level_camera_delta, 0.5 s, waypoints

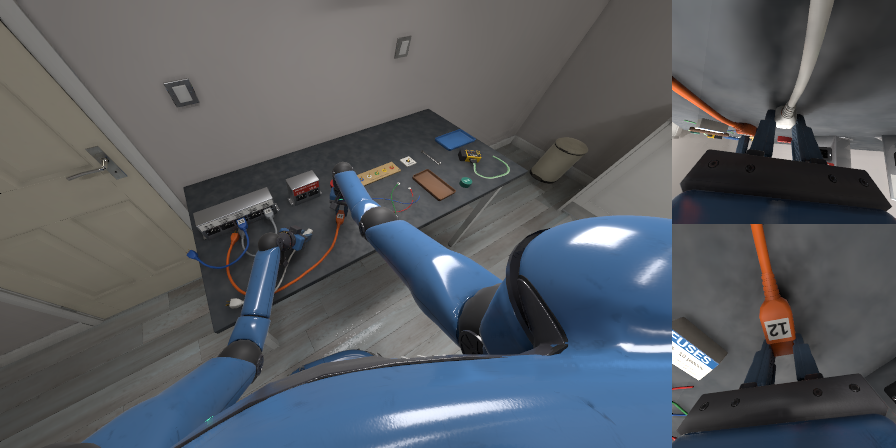R 25 763 628, 0 100 0, -98 0 20, 28. L -124 758 503, 36 70 62, -86 0 51, 26. Camera 779, 0 80 59, 100 0 0

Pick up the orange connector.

R499499499500500500472 L503482498503501498474
